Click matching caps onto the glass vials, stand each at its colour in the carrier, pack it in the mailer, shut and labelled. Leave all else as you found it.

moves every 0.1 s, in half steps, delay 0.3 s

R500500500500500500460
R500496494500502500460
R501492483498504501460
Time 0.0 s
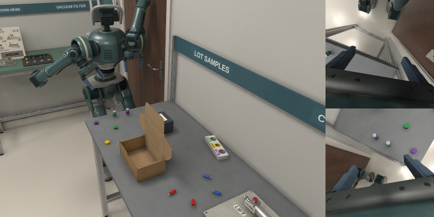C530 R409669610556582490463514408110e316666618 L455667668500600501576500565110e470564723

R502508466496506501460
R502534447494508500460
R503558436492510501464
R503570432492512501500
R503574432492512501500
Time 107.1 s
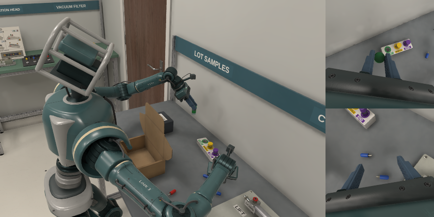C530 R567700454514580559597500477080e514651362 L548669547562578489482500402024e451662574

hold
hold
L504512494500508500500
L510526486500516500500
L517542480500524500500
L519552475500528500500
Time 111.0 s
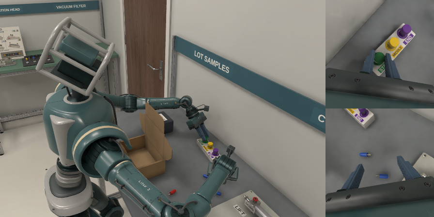C530 R567699454514580559597499477080e514651362 L562705530551577462440500420024e460672559

hold
R500498500 L500496500
R499484511498496501500 L500482500
R498464526496490499500 L497462499501500502500
R497464556491482499500 L484452509501498502500
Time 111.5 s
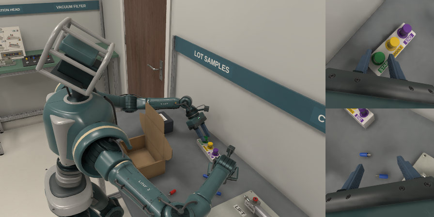C530 R567699454514580559597499477080e514651362 L562705530551577462440500420040e460673559

R496478587487476498500 L468452525501496502500
R494492607485474499500 L450462547500492500500
R494500611485476499500 L432472562498492501500
R495504609487476500500 L421482567499492503500
R495504611487476500500 L419484568501492502490
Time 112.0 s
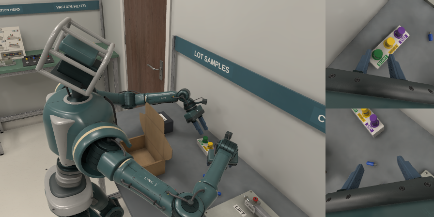C530 R566693471505585553600498494080e525654378 L556694535552578464443500418040e456670566

R495506611487476498500 L419486568501492502500
R495504611487474498500 L418488570501492502500
R497508608487474498500 L418488570501492502500
R496512606487474498500 L419486570501492502500
R496524581489478499500 L419486570499492503500
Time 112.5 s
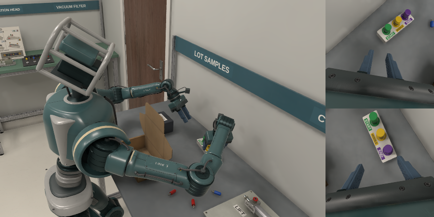C530 R565694500494591542598498517080e534653412 L534690553553579469449500414030e435670580

R497530551493484498500 L417488569499490503500
R499524523 L419488568501490502500
R501510508499498498500 L423486567500492500500
L436488556500492500500
L452492541501494502500
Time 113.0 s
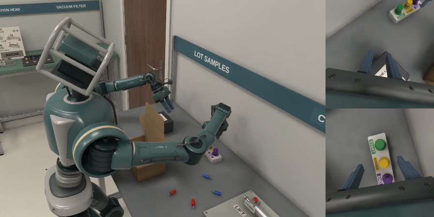C530 R564700519488594532594500534080e530651438 L512686572555579473457500410030e411665588

L473496521
hold
L501500502
hold
R500502500 L500500500
